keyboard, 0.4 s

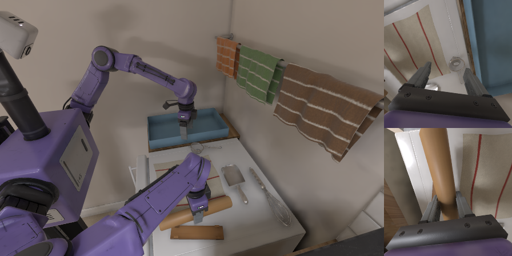R -2 567 325, 0 100 0, -32 0 95, 39. L -34 483 676, 0 100 0, 27 0 96, 79. Base. Camera 644, -1 57 82, 100 2 0

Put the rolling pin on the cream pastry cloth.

R> a1 r3 w40 q15 x10 L> d13 f11 w2 e10 x5
